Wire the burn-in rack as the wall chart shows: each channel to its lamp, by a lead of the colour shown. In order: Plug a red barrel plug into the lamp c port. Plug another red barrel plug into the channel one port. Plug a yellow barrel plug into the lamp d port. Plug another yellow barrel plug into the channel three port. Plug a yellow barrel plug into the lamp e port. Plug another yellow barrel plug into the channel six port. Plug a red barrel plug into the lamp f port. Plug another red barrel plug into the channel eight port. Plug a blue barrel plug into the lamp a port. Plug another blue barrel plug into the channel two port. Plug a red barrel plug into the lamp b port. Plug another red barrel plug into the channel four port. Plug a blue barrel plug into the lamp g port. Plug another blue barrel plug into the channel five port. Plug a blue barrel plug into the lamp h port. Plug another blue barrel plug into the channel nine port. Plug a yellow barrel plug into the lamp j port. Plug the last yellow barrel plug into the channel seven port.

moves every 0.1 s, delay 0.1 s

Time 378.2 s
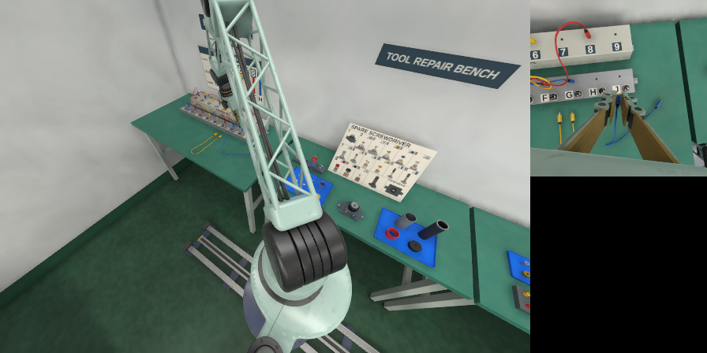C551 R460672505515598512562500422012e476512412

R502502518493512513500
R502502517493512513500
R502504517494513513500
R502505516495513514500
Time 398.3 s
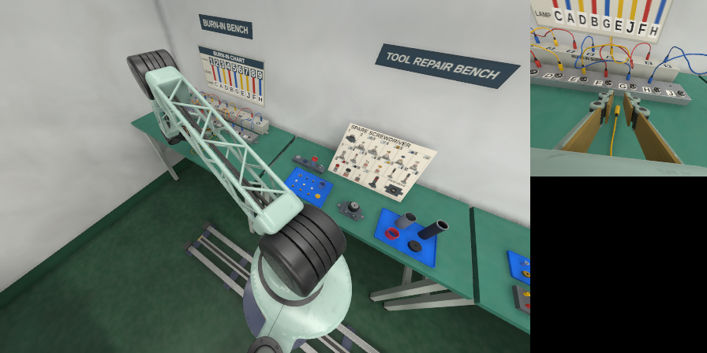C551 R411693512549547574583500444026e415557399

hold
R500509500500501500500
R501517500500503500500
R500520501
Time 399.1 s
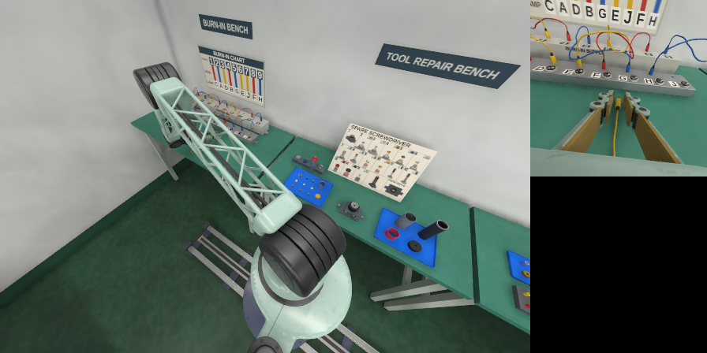C551 R412703512552546572581501441026e413568400

R500504501
R500502500
hold
hold
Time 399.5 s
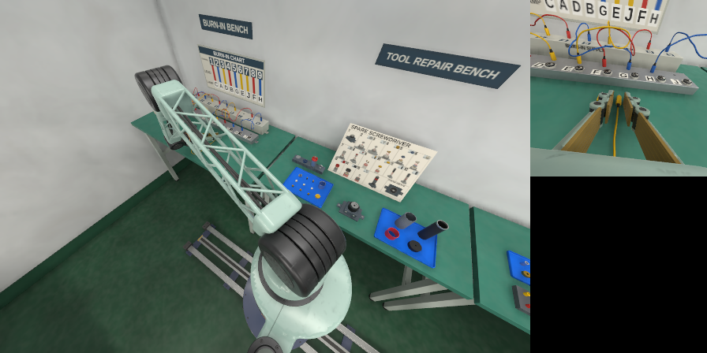C551 R412705512552546572581500441026e413569401

hold
R500500500500500500474
hold
hold
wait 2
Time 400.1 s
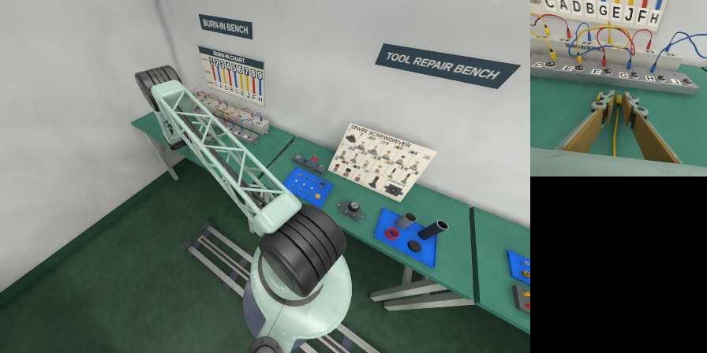C551 R412705512552546572581500442013e413569401

hold
R501494499
R502483498
R506471495498501501500
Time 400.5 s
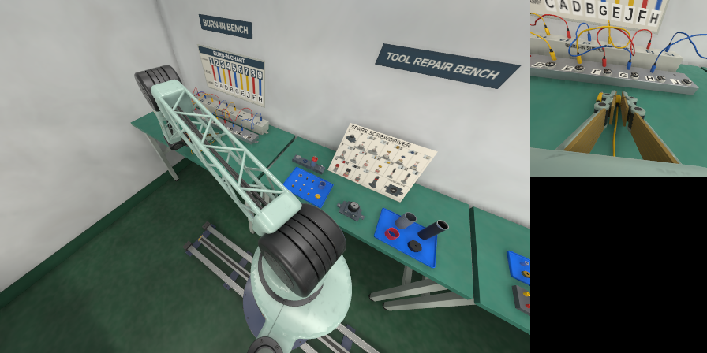C551 R412703512551546572581501442012e413565400

R513462489495504504500
R520460485491507506500
R524465484488509509500
R524474487486511510500
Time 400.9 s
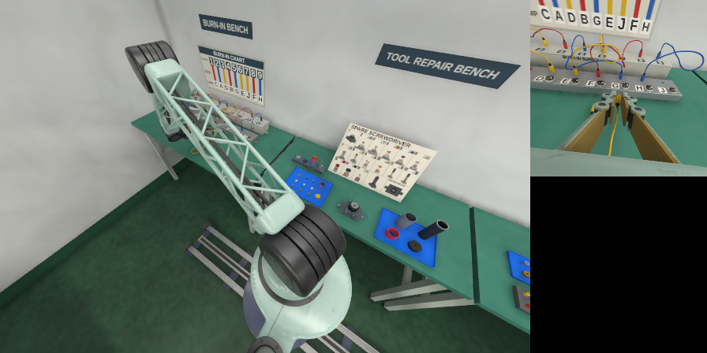C551 R418687507551554567579502438012e421542398

R524479489486511511500
R523483490486511511500
R524485491487510512500
R523488493487510513500
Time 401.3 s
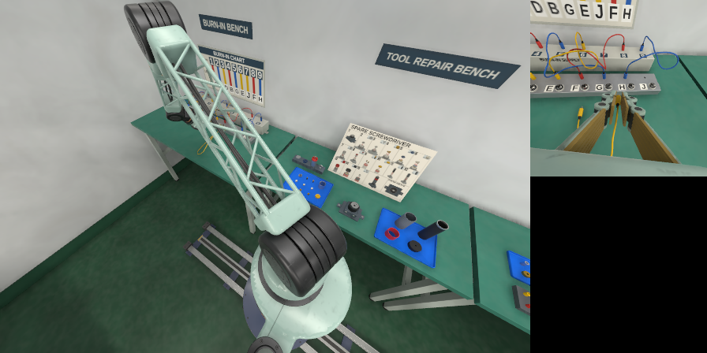C551 R428679502549573548569502428012e434526399

R524490493488510513500
R525492494488510514500
R526493495489509514500
R527495496489509515500
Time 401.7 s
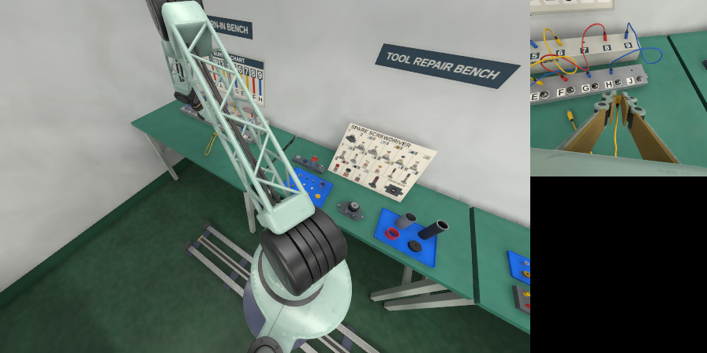C551 R438674499539587530558502418012e449516403

R526496497490509515500
R526498498491509515500
R526499499491509515500
R526500501491509516500
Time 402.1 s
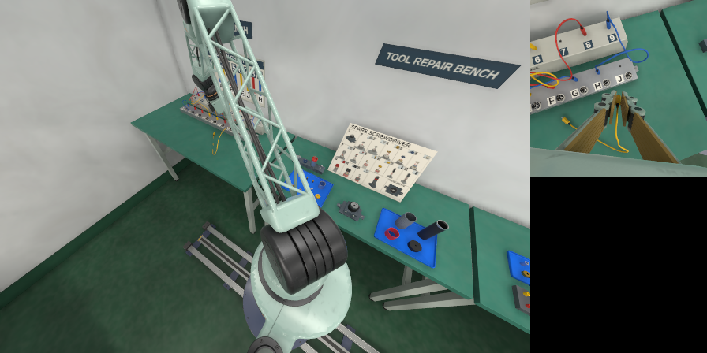C551 R450673498524596514546502411012e466510407

R525502503492509516500
R524504504493509517500
R524505505494509517500
R523506507495509517500
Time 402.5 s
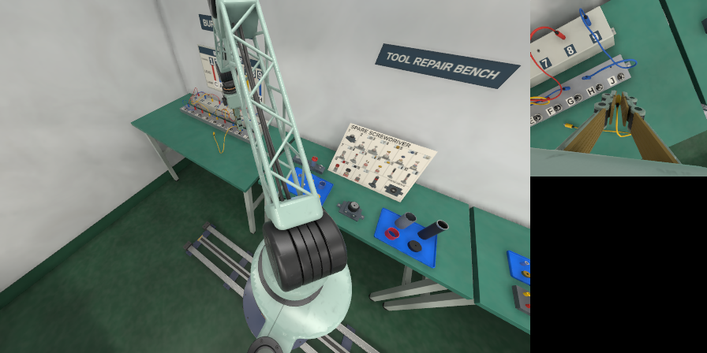C551 R460674499503600503533501406012e484510413

R522507508495509517500
R521509509496509518500
R520509511497509518500
R520511513497509518500
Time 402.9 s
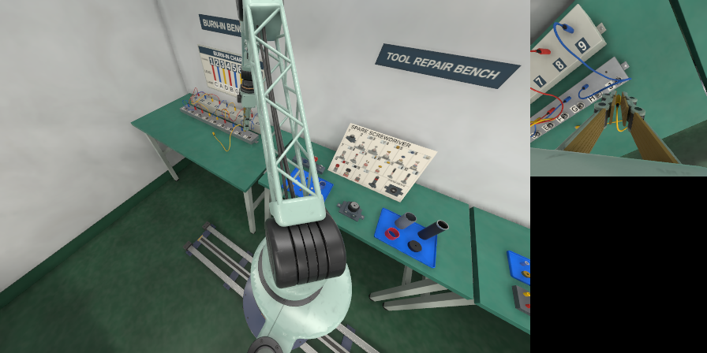C551 R470677503477597497519501402012e501515419

R520515516498509518500
R518519520499508516500
R514521522500507513500
R508521520500504508500
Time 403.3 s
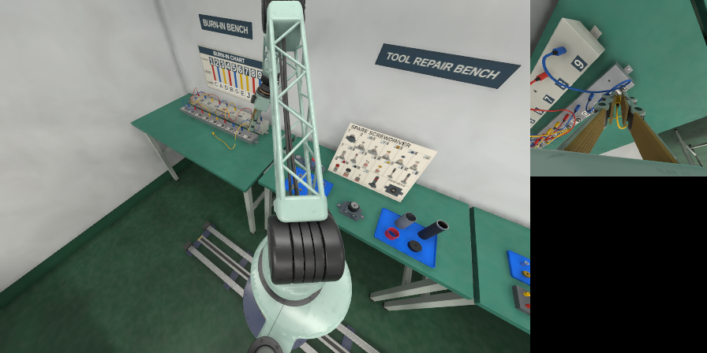C551 R477683509459591497508501400012e516527427

R503517516501502504500
R500512511
R500508506
R500505503
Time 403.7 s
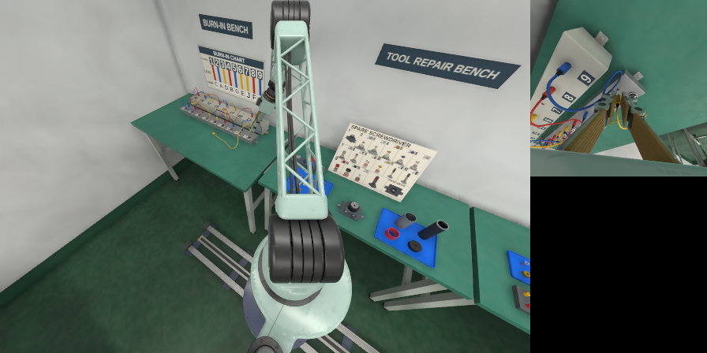C551 R478690515454589498506501400012e518534430

hold
hold
hold
R501502500500500501500
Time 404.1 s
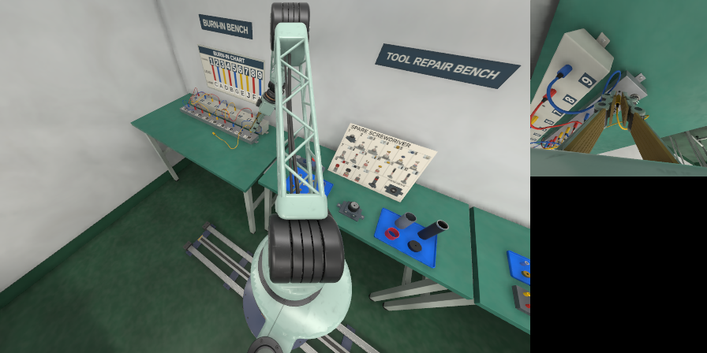C551 R479690516454589499505502400012e518535430

R501505500500500502500
R501506500
R500506500
R500506500
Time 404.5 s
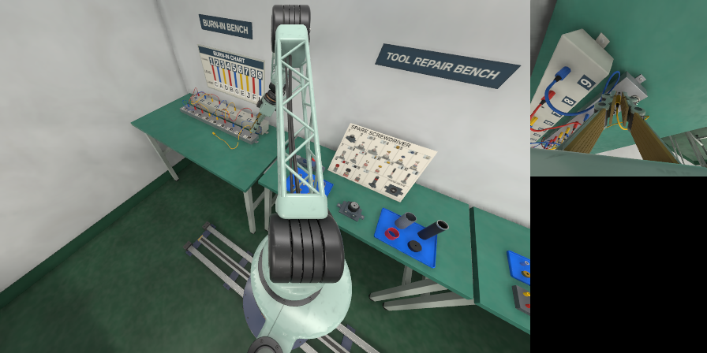C551 R479692516452588499505502400012e519537431

R500507500
R500509501
R500511500
R500512500
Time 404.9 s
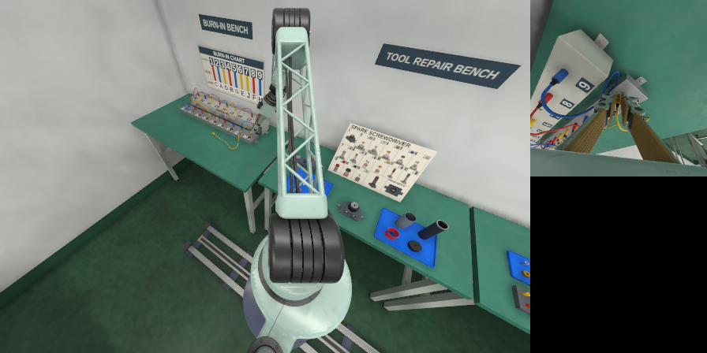C551 R479694516452588499505501400012e520539432

hold
R500503501
R499499501
hold
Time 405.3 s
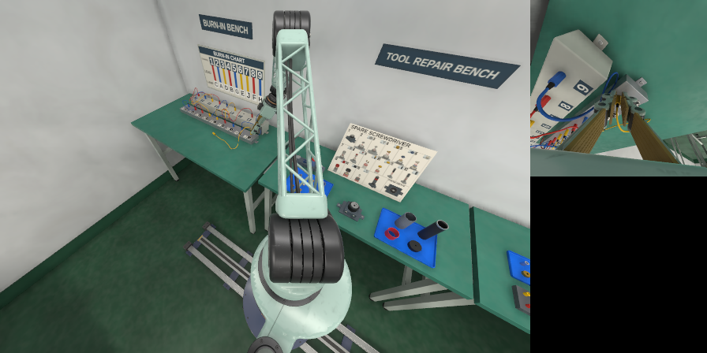C551 R479696516451587499505501400012e519539432

hold
R500499501
hold
R500499501500500500513
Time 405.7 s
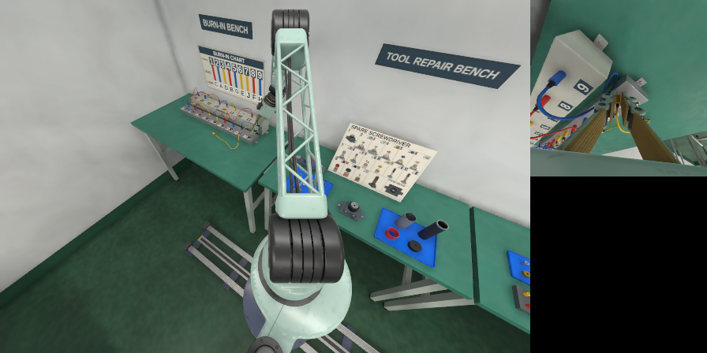C551 R479695515452588499505501400012e519539432

hold
hold
hold
R500499499
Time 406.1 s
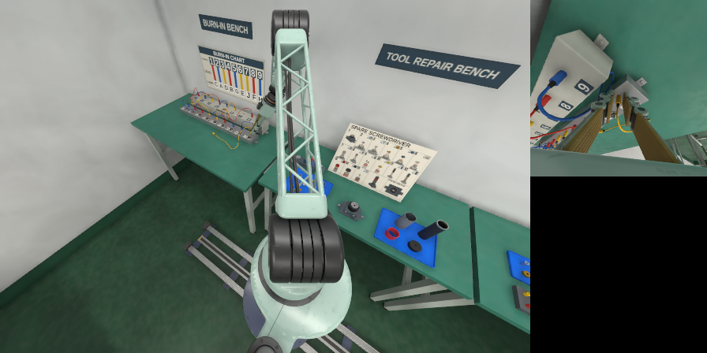C551 R479695516453588499505501400026e519539432

R501490499
R502479499
R504465498
R504457497
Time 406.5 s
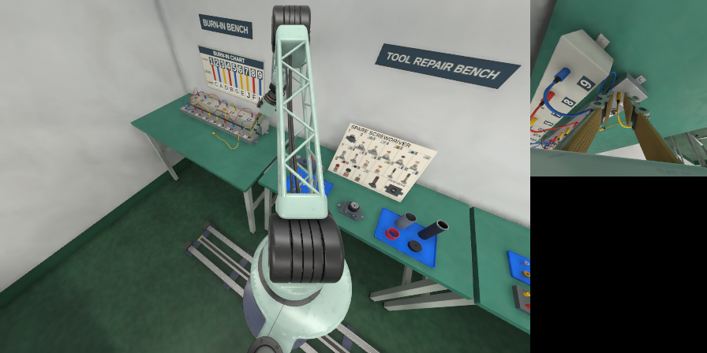C551 R479689515452588499505502400026e520532429

R504452497
R503452497
R500453497
R497452498
